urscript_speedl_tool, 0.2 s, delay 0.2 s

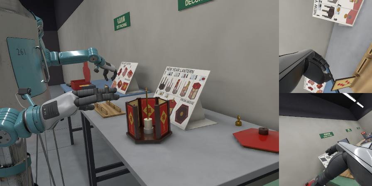R -105 120 546, 76 13 64, 62 -43 -65, 96, tips 15 -12 123, 21 106 124, 4 106 125. L -208 180 1470, -17 82 55, -93 5 -37, 20, tips 15 -29 125, 21 -64 126, 4 -65 126. Base. Camera 385, -1 19 98, 100 7 0

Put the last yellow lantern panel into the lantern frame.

speedl(in_tool([0.000, 0.000, 0.000, 0.00, 0.00, 0.00]), a=5) # right
rq_move(0) # right
set_thumb([0.000, 0.000, 0.000]) # right
set_index([0.000, 0.000, 0.000]) # right
set_middle([0.000, 0.000, 0.000]) # right
speedl(in_tool([-0.083, 0.006, 0.134, 0.01, -0.07, -0.09]), a=5) # left
rq_move(201) # left
set_thumb([0.000, 0.000, 0.000]) # left
set_index([0.000, 0.000, 0.000]) # left
set_middle([0.000, 0.000, 0.000]) # left
set_base([0.000, 0.000, 0.00])
